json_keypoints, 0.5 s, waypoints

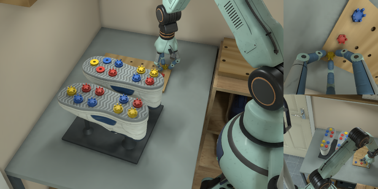R 366 -344 28, 0 -1 -100, 100 2 0, 30, tips 0 -23 146, 20 11 147, -20 12 147. Base. Camera 144 714 895, 21 -69 -70, -95 -30 1
{"arm": {"points": [366.3, -342.8, 147.9, 340.9, -344.7, 28.0, 390.8, -343.7, 27.8], "thumb": [0.0, -23.1, 146.5], "index": [20.0, 11.1, 146.5], "middle": [-19.8, 11.5, 146.9]}, "base": [0.0, 0.0, 0.000]}

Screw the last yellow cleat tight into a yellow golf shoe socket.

{"arm": {"points": [366.1, -342.8, 147.3, 353.8, -344.5, 27.4, 377.2, -344.0, 27.2], "thumb": [0.0, -13.5, 146.5], "index": [13.0, 8.0, 146.6], "middle": [-10.9, 6.3, 146.9]}, "base": [0.1, 0.0, 0.000]}
